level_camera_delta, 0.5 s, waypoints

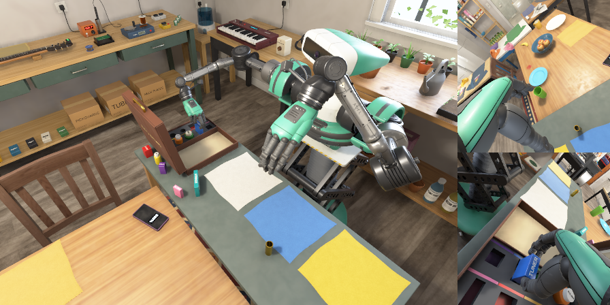R -187 853 1138, -1 100 1, 61 1 -79, 41, tips 15 18 124, 24 74 125, 6 74 125, -10 43 56, -22 42 51. L 110 472 498, -1 100 0, 78 0 62, 96, tips 15 12 123, 21 -106 124, 4 -106 125, -13 -107 122, -28 -104 102. Base. Camera 1717, -3 68 73, 100 4 0

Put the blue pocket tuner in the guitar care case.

R500513500500500500485t501514498i499493499m500493498r500500500l501499501 L500500500 B500500500
